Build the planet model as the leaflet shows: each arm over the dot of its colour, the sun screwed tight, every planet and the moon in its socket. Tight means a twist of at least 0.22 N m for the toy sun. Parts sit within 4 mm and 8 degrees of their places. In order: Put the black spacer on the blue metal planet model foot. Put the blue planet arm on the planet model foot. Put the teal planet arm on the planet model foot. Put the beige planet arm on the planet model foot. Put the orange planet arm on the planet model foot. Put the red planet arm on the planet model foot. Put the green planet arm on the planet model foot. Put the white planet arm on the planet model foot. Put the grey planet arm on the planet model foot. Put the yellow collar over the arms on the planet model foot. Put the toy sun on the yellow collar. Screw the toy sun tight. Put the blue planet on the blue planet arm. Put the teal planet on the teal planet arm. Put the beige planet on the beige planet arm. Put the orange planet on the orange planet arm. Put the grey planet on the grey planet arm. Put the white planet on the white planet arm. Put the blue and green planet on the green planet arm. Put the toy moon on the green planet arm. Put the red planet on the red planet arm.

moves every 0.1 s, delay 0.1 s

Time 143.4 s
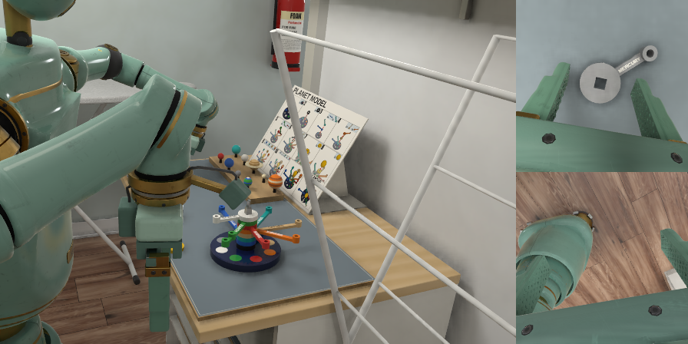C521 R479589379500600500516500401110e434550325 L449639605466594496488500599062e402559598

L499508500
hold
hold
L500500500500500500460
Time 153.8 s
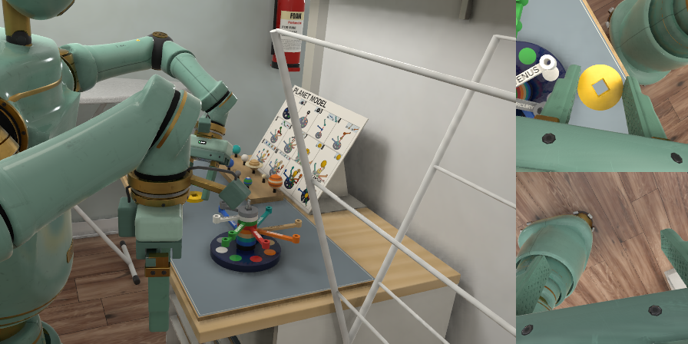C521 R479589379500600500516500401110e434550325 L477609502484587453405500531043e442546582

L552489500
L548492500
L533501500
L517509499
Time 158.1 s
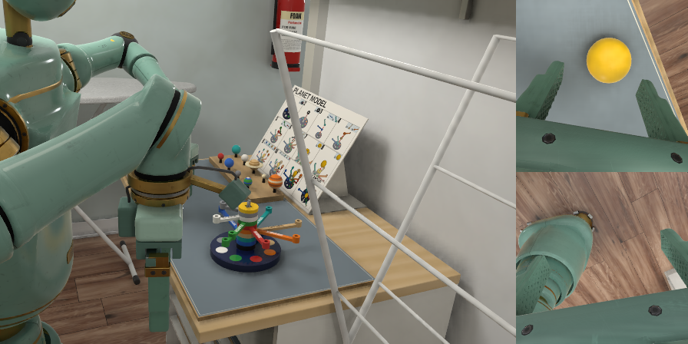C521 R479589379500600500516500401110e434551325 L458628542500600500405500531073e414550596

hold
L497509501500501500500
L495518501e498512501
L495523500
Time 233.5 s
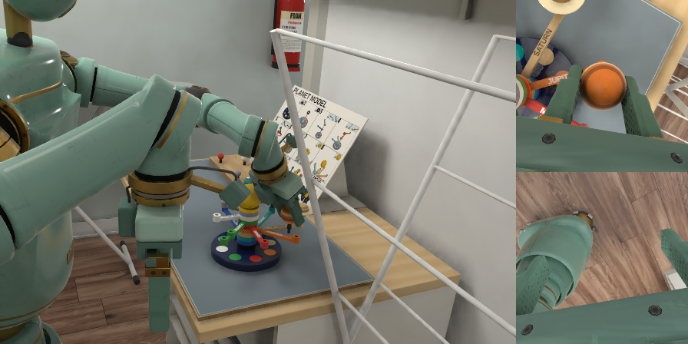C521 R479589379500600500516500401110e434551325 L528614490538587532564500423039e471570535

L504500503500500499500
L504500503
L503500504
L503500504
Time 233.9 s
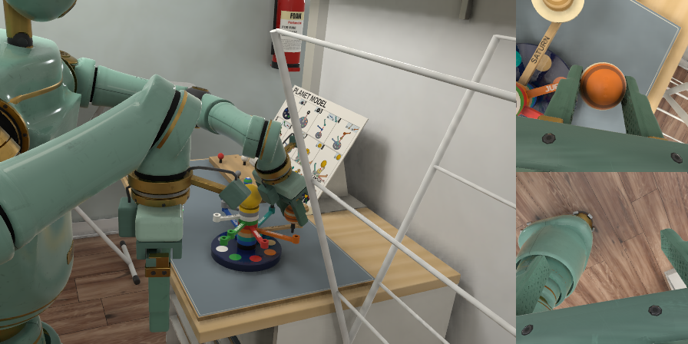C521 R479589379500600500516500401110e434551325 L530614491539586532564500423039e471570535

L504500504
L504501503
L504502503
L502503502
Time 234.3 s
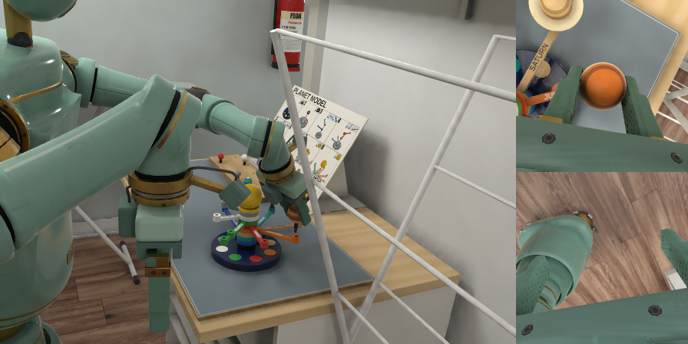C521 R479589379500600500516500401110e434551325 L532615493539586532564500423039e471570535

L500505501
L500505500
L500505500
L499505500
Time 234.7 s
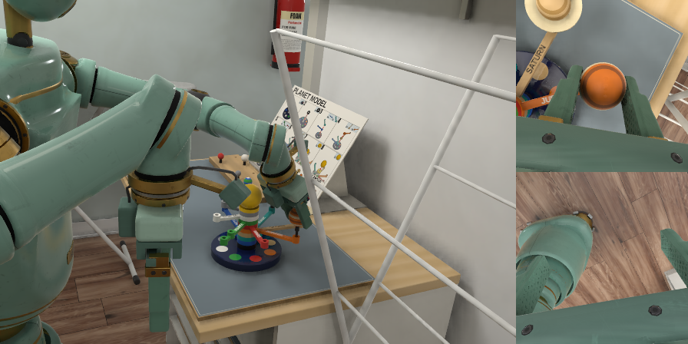C521 R479589379500600500516500401110e434551325 L533617493539586532564500423039e470572535

L499505500
L500506500
L500505500
L499504500
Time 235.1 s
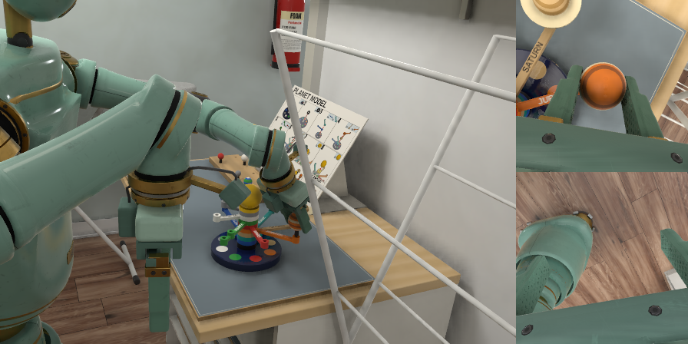C521 R479589379500600500516500401110e434551325 L533619493539586532564500423039e470573535

L499503501
hold
L500500500500500500500
hold
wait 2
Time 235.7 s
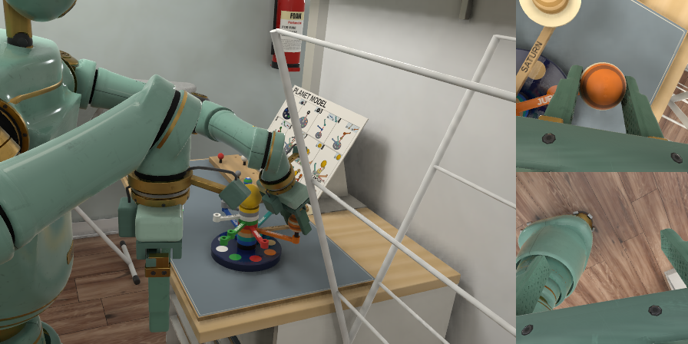C521 R479589379500600500516500401110e434551325 L533620493539586532564500423039e470574535

hold
hold
L499500501500500500515
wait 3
L500488500
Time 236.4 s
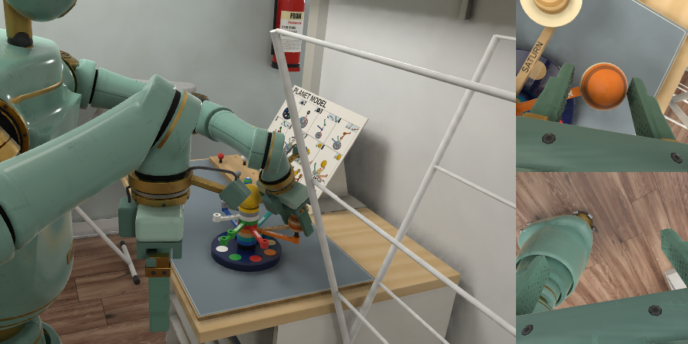C521 R479589379500600500516500401110e434551325 L533620493539586532564500423054e470574535

L499475501
L497462509500499501500
L494457520500499501497
L488472536500499500500
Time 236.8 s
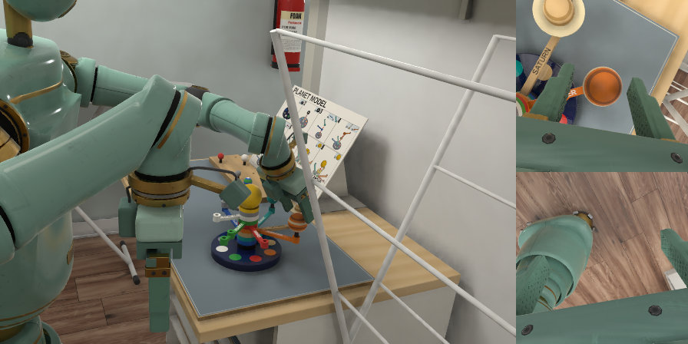C521 R479589379500600500516500401110e434551325 L532610495539586532564500423054e471568537

L482493551500498501500
L480507558
L481513558500498501497
L481514558500498500500
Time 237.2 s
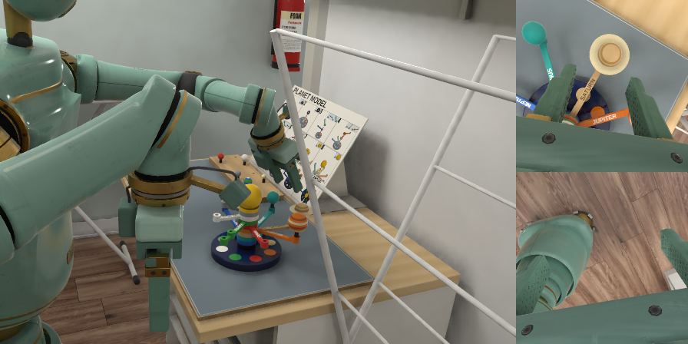C521 R479589379500600500516500401110e434551325 L526604515538586533565500424051e464565556

L480515557500498500500
L480515557500498501500
L480515558500498501496
L480515558500498500500
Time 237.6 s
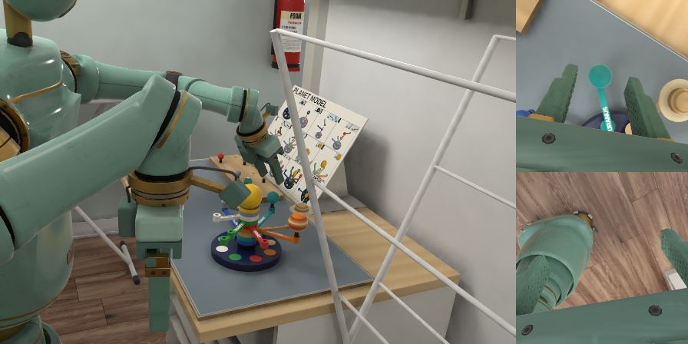C521 R479589379500600500516500401110e434551325 L517611540537587533567500426048e449569575

L481514557500498500500
L481515557
L481515557500498500496
L480514557
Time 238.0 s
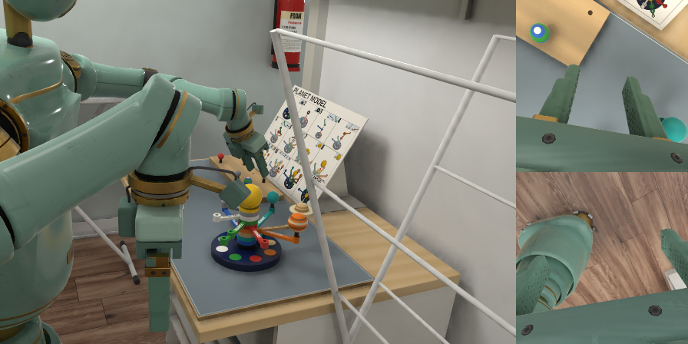C521 R479589379500600500516500401110e434551325 L509618566536587534569500428044e430571588

L480514557500498500500
L481514555
L483512551500499500500
L487509539500499500500
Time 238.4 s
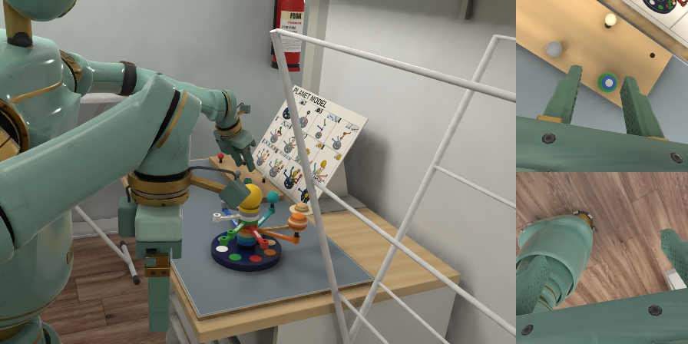C521 R479589379500600500516500401110e434551325 L501624591535587535571500429040e414568595

L491506526501499500497
L495503512501499500497
L498500503
hold
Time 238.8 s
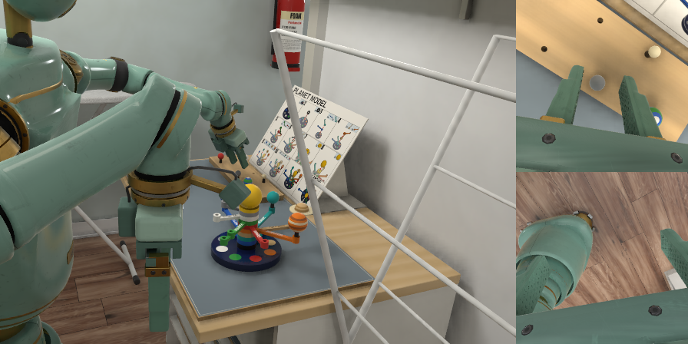C521 R479589379500600500516500401110e434551325 L497627603534587536572500430037e408567596

L500499500
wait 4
L500500499
hold
hold
hold
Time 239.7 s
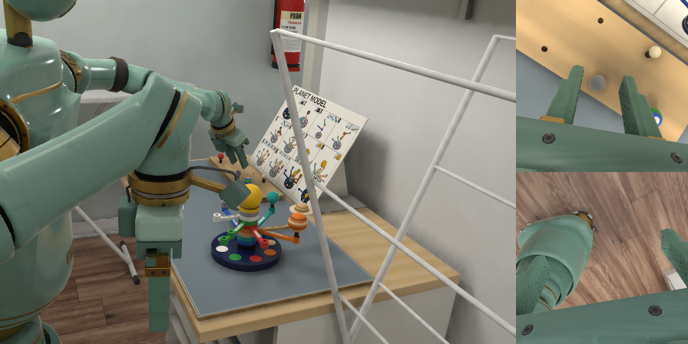C521 R479589379500600500516500401110e434551325 L497627603534587536572500430037e408567596

L499510501500500499500
L499520502
L499522501
L499519500
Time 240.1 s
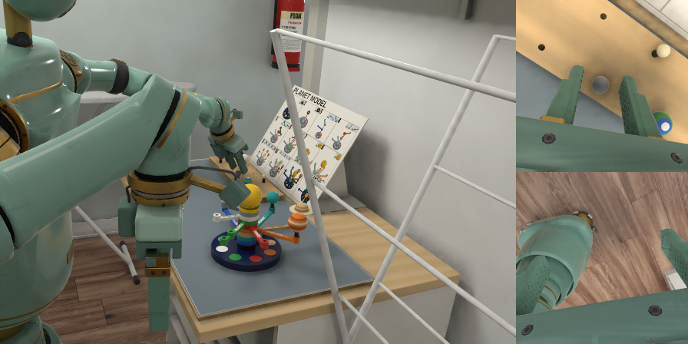C521 R479589379500600500516500401110e434551325 L497633604535587536572500430037e408568596

L500511500
hold
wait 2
L499500500
L499500500500501500463
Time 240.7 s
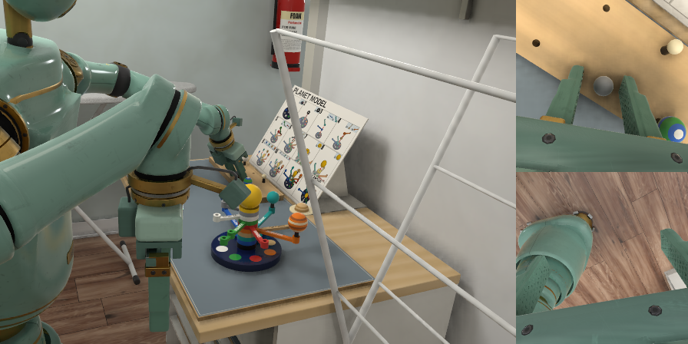C521 R479589379500600500516500401110e434551325 L497637604535587536572500430037e409570595

hold
hold
hold
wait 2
L500493500
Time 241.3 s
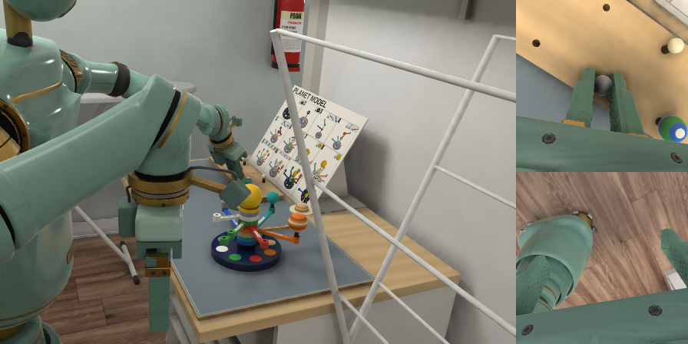C521 R479589379500600500516500401110e434551325 L497637604535587536571500430016e409570595

L500486499
L500475498
L499468493
L498470475
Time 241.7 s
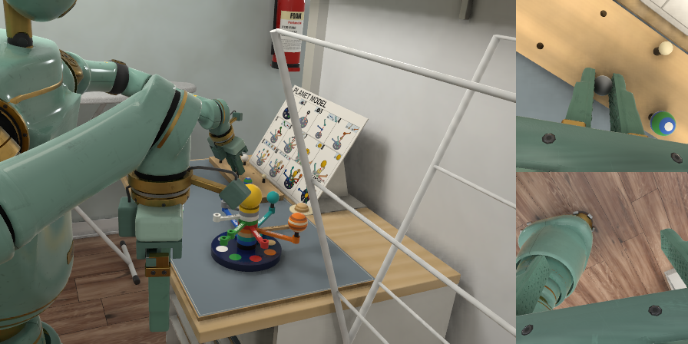C521 R479589379500600500516500401110e434551325 L497631603535586536571500430016e408568596

L497478456
L496484444
L495486440
L495486438e527504493
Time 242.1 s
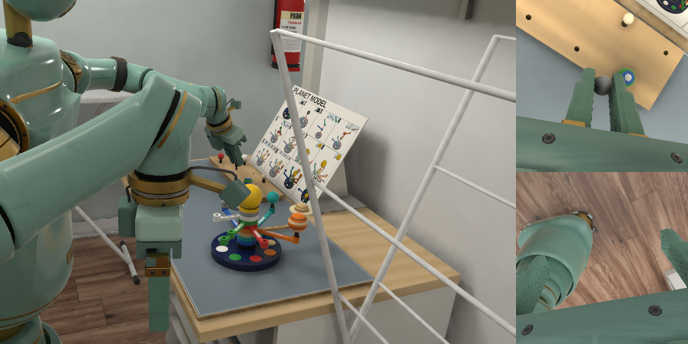C521 R479589379500600500516500401110e434551325 L495621587536586536571500430016e410567596

L495486438
L495486438499499501500
L495486438
L495486438
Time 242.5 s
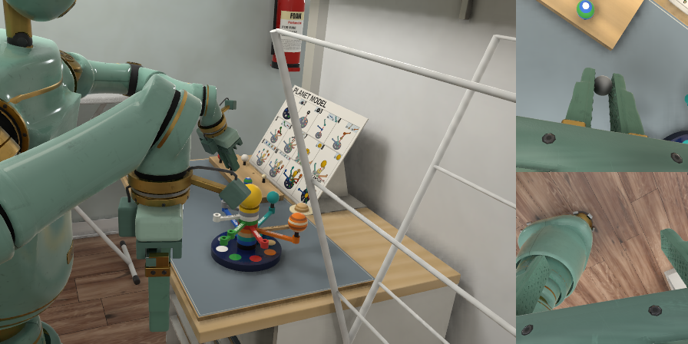C521 R479589379500600500516500401110e434551325 L493614560536586535571499430016e423569592

L495486438
L495486438
L495485438
L495485440501500501500
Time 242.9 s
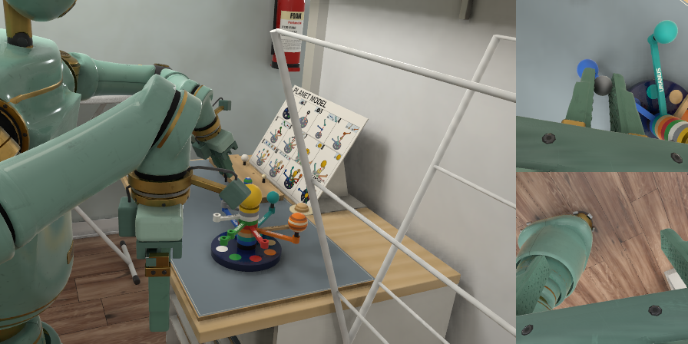C521 R479589379500600500516500401110e434551325 L491608533536587535572499430016e444565580

L495488445
L496498461
L498507478499500500500
L499507491
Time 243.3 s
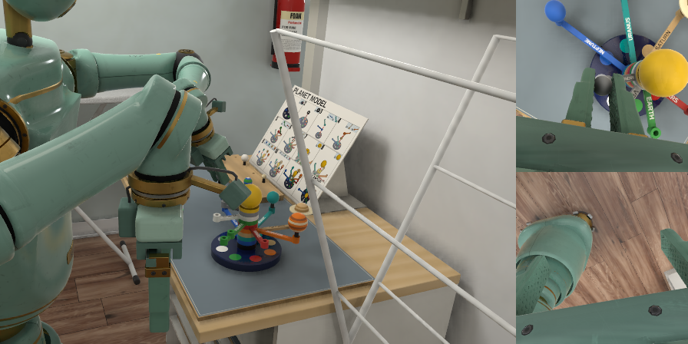C521 R479589379500600500516500401110e434551325 L489604510535586536572500430016e462554562

hold
hold
hold
L500501501
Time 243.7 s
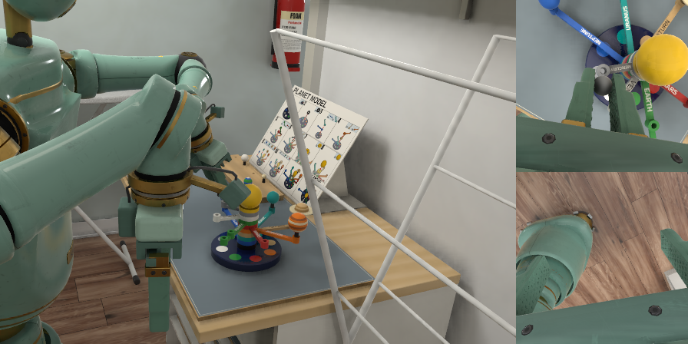C521 R479589379500600500516500401110e434551325 L489606508535587536572499430016e463555560

L502501502
L504501503
L504501503
L504501503
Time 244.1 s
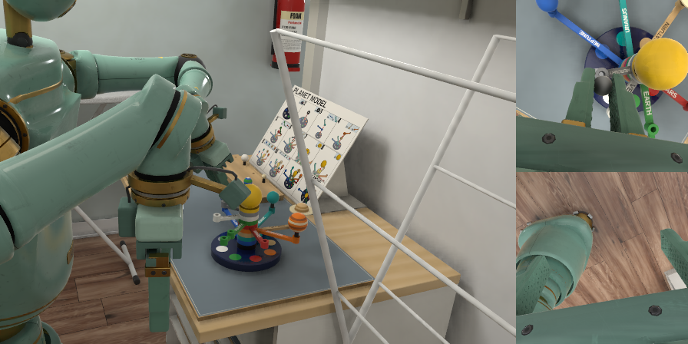C521 R479589379500600500516500401110e434551325 L490607509535587536572500430016e462556560

L504501503
L504502503
L503503502
L501504501
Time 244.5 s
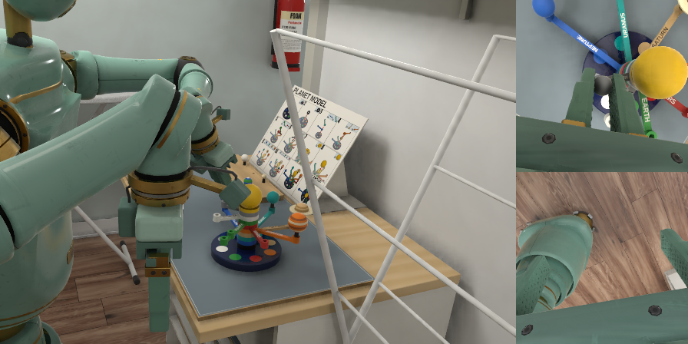C521 R479589379500600500516500401110e434551325 L492608510535587536572500430016e462558561

L500505501
L500505501
L500505500
L499505500
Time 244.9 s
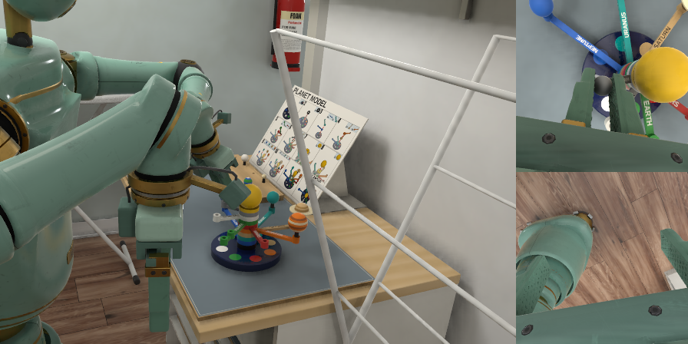C521 R479589379500600500516500401110e434551325 L493610510535587536572500430016e461560562

L499505500
L500505500
L500505500e499509500
L499505500
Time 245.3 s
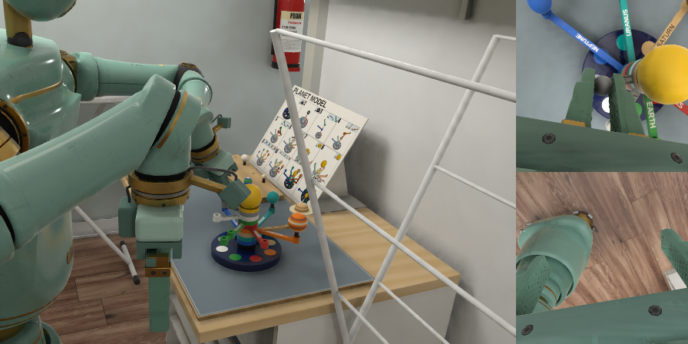C521 R479589379500600500516500401110e434551325 L493612510535587536572500430016e461562562

hold
L500500500
hold
hold
